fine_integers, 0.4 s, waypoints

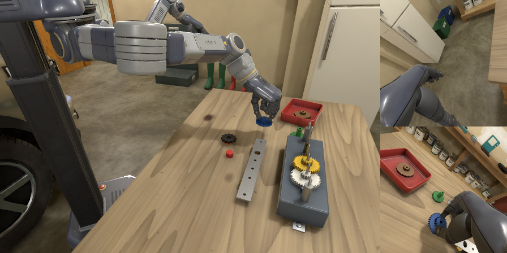R 576 -402 67, 2 -2 -100, 74 -67 3, 8, tips 15 30 124, 15 63 126, 7 44 64, -10 42 57, -22 42 52. L 542 133 186, 0 0 -100, -100 0 0, 96, tips 15 12 123, 21 -106 124, 4 -106 125, -13 -107 122, -28 -104 102. Base. Camera 174 -912 429, 25 81 -53, 95 -32 -5
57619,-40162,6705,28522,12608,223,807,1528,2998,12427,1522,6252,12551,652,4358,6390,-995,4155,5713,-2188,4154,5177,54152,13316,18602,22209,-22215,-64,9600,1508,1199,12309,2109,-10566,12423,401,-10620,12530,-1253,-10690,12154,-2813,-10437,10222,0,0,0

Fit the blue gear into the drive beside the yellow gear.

57347,-43209,14991,28530,12615,205,0,1608,3740,12272,1721,5371,12273,652,4458,6290,-995,4255,5613,-2159,4159,5144,54172,13325,18637,22217,-22215,-69,9600,1508,1199,12309,2109,-10567,12423,401,-10620,12530,-1253,-10691,12154,-2813,-10437,10222,-8,21,0
